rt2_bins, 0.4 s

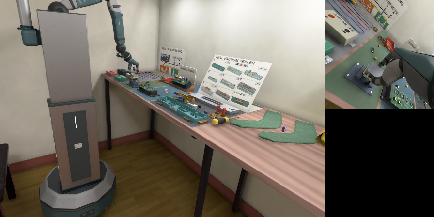R 80 -508 98, -2 -1 -100, 4 -100 1, 22, tips 15 21 124, 15 70 125, 7 45 63. Base. Camera -1398 152 428, 78 -51 -36, -53 -85 6

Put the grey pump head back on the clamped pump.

0 128 128 142 128 128 128 171 128 123 128 128 136 128 128 128 133 128 128 128
